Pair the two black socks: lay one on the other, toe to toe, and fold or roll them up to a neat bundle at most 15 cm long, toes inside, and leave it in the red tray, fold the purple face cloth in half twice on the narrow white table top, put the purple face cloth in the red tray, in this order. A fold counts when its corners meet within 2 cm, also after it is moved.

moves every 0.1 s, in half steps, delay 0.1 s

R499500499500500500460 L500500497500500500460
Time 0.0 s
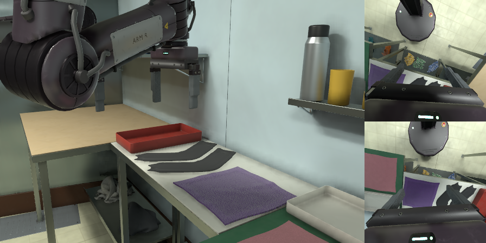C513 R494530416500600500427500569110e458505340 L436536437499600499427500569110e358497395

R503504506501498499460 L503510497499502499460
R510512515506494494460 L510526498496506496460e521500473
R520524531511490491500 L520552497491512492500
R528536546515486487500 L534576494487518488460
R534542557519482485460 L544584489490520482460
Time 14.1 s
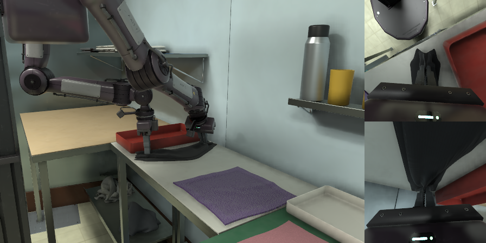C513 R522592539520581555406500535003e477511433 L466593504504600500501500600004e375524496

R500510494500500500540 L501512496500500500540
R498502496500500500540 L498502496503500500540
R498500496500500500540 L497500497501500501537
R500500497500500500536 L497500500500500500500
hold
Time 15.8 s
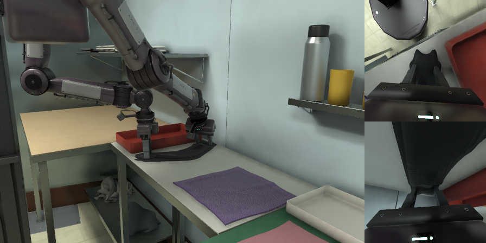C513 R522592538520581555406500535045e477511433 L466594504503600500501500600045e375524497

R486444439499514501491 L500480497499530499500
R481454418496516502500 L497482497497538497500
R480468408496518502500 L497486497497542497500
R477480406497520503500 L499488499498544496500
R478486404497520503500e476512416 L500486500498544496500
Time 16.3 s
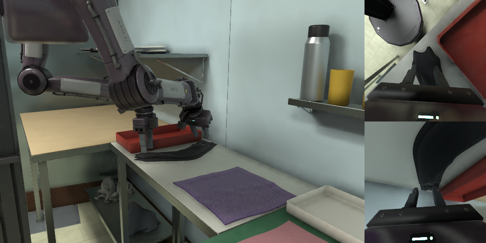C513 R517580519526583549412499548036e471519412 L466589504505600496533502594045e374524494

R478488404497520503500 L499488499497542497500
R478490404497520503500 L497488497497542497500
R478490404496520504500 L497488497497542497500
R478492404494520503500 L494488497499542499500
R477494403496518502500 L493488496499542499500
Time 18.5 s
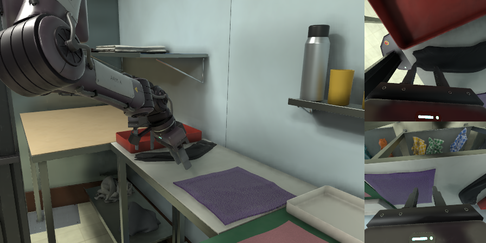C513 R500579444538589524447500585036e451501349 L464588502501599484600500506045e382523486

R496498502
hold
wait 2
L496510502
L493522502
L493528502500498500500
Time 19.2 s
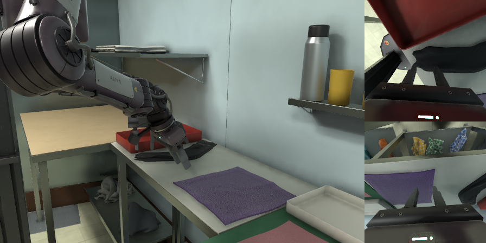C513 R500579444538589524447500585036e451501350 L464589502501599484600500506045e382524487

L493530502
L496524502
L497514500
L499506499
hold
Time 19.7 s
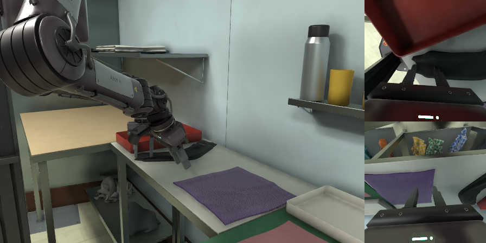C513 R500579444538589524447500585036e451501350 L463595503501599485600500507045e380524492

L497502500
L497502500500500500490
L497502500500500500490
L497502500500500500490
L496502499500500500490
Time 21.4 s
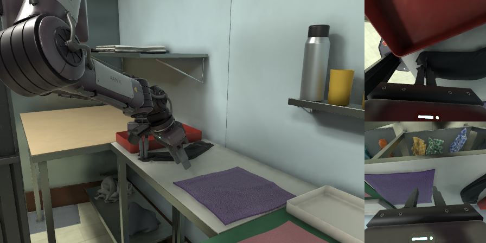C513 R500579444538589524447500585036e451501350 L463595502501599484600500507005e380524492

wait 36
L499496501500498500500
L501488501501496499500
L506476503501492499500
L509466505501490496500
L510464504501490496500
L509468505501492499500
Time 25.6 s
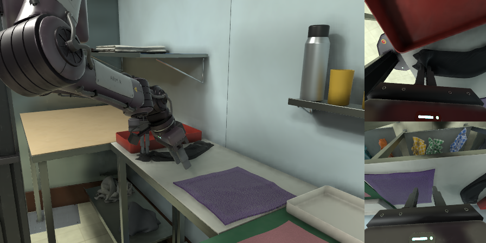C513 R500579444538589524447500585036e451501350 L465591503504599485599498512004e380524490

L507476504501494499500
L503486503501496499500
L499492501
hold
hold
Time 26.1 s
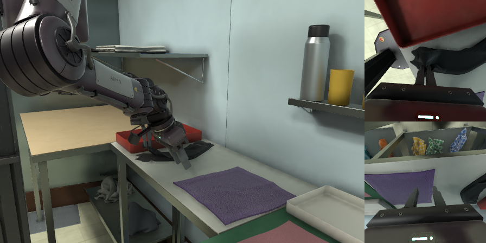C513 R500579444538589524447500585036e451501350 L466585504506599487598497517004e381524487

hold
L507490504500494497500
L519480509501488496500
L534466516503480494500
L547458520505474491500
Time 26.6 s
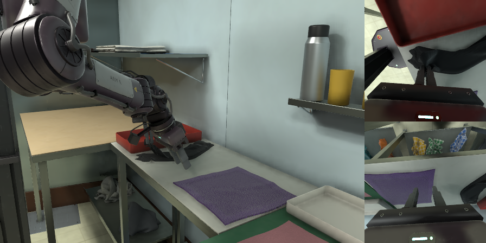C513 R500579444538589524447500585036e451501350 L469582505508599488597495524004e382524487

L557464524505470491500
L563476530505468491500
L566488533505470489500
L567500531505470489500
L566514530504470490500
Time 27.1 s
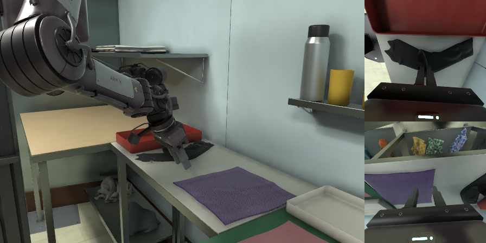C513 R500579444538589524447500585036e451501350 L487576513519598497585484550004e389524496

L563522527504470490500
L559534526504468490500
L553542523507470490500
L544546520507472490500
L536546518504474490500
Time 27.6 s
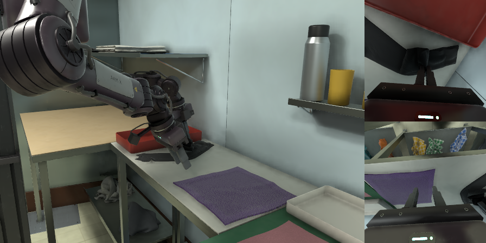C513 R500579444538589524447500585036e451501349 L504585520527596509565475571004e399522509

L524534512501482493500
L514518505501490496518
L504506501
L497500500501498499500
hold
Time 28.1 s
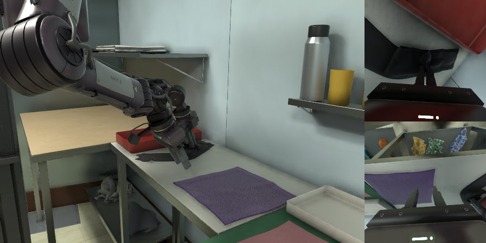C513 R500579444538589524447500585036e451501349 L510591523529594515555471578004e405520512

L497500500
hold
hold
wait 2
L506496514503500497500
L516486527508500494520e509496508
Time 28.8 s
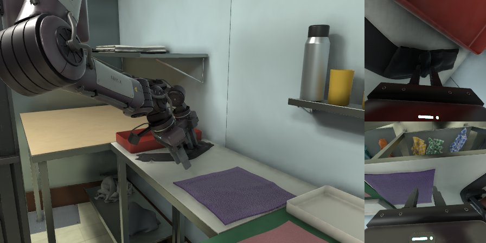C513 R500579444538589524447500585036e451501349 L509591523529594515555470578022e404520512

L515454525514504491500e496498516
L503426514514510491500
L469432489504524501500
L434454467495536514500
L417484459491542519500
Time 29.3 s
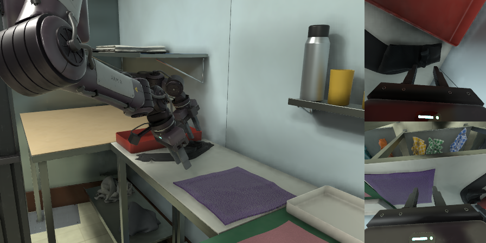C513 R500579444538589524447500585036e451501349 L510579526535592519560462570042e400520515

L411508457489544520500
L408522454489542520500
L410526452489542520500
L411528454489544520500
L411526454489544520500
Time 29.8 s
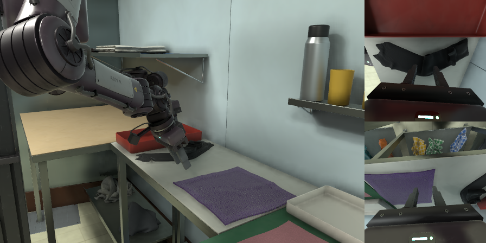C513 R500579444538589524447500585036e451501349 L486580514522598499589481542042e387524501

L416524455489540520500
L426520462489534517500
L446514473492524511500
L467508482496514507500
L483504492
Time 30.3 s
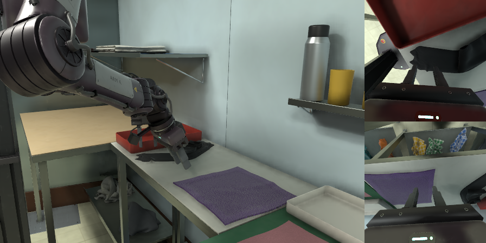C513 R500579444538589524447500585036e451501350 L466586503503599485599498510042e383524486

hold
L497500500500500500500
hold
L497502500
L497512500
L496524502
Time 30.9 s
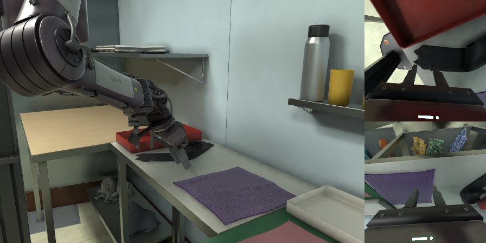C513 R500579444538589524447500585036e451501350 L464587502501599484600500507042e383523485

L496534502
L497538500
L497528500
L497516500
L497508500
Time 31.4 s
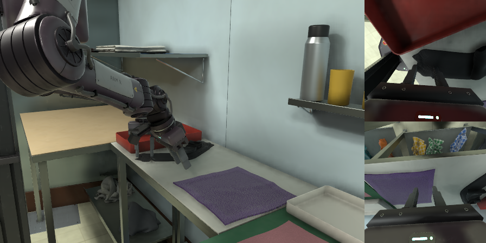C513 R500579444538589524447500585036e451501350 L464595502501599484600500507042e381524493

hold
hold
L497502500500500500490
L497502500500500500490
L497502500499500501490
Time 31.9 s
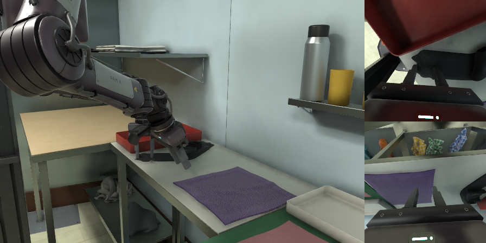C513 R500579444538589524447500585036e451501350 L464596502502599485600499507042e380524494

hold
L497502500500500500490
L494502500500500500490
L494502500500500500490
L494502500499500501490
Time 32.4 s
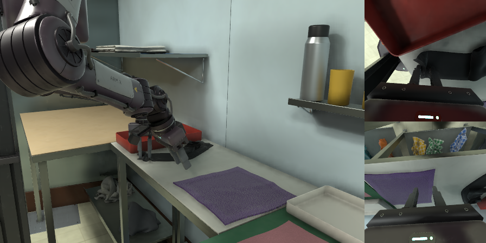C513 R500579444538589524447500585036e451501350 L464596502502599484600499507021e381524494

L494502500499500501490
L496502499501500501494
L496502499501500501494
hold
hold
hold
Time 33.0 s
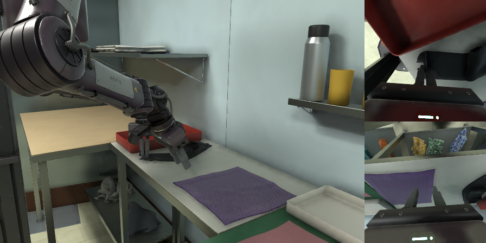C513 R500579444538589524447500585036e451501350 L464596502501599485600500507005e381524494

L496502502500500500490
hold
hold
hold
L499486501500494500500
L504468504501486496500
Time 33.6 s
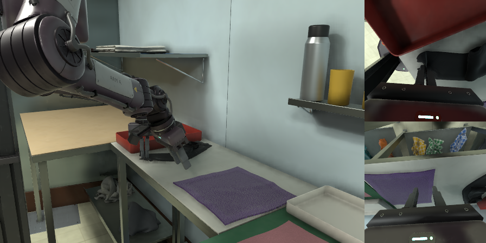C513 R500579444538589524447500585036e451501350 L464596502502599485600500508004e380524494

L517446508504478493500
L527430512505470491500
L543430519504466490500
L556442526505466489500
L567458531507464490500
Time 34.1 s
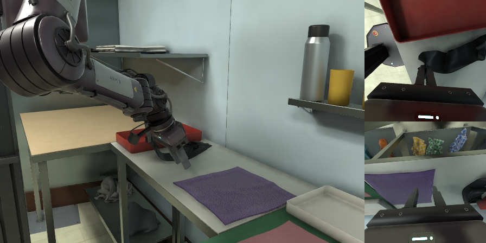C513 R500579444538589524447500585036e451501350 L472580506513599490594491533004e381524489

L573472534507464490500
L576492534505466489500
L576510534505466489500
L571526532505466489500
L566540530505466489500
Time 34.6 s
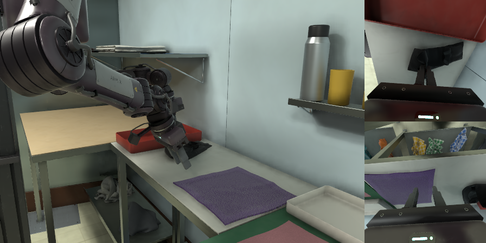C513 R500579444538589524447500585036e451501350 L494577515523597503577480561004e391524502

L556548526505466489500e536488537
L544550520505470489500e534490522
L530538512505480491500
L516524507503488494518
L504510504500494497500
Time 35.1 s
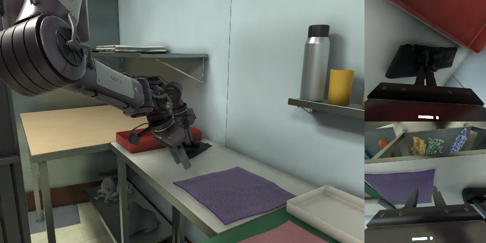C513 R500579444538589524447500585036e451501349 L507589520529595514556471577004e401521512

L499500501
hold
hold
hold
hold
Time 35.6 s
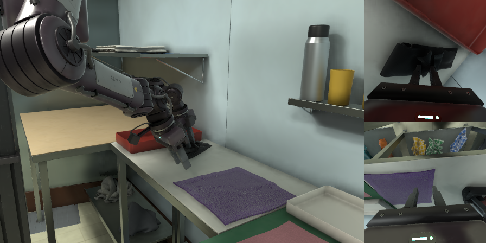C513 R500579444538589524447500585036e451501349 L507589521529595514555471578022e402521512

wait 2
L506498511504500496500
L513492524508500494524
L515466528514500491500
L510442518515502490500
L486444489501514501500
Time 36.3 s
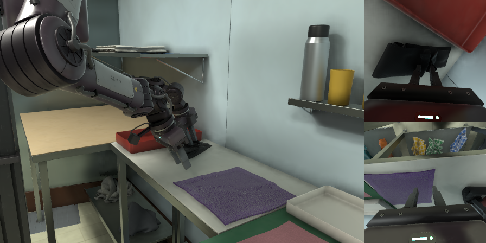C513 R500579444538589524447500585036e451501349 L510586525533592520553464576022e402520515

L460462461488528516500
L448488447482534522500
L444508443479536524500
L445520447479534524500
L454524453482530522500
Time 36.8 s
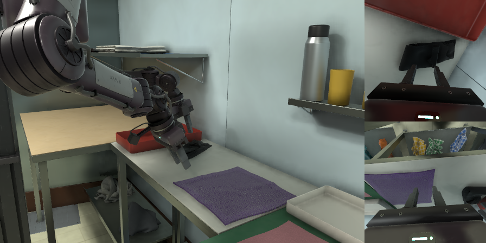C513 R500579444538589524447500585036e451501349 L500579515524597504575479563046e397523506

L467520465488522516500
L478512479495512509500
L487506493497504503500
hold
L497498500
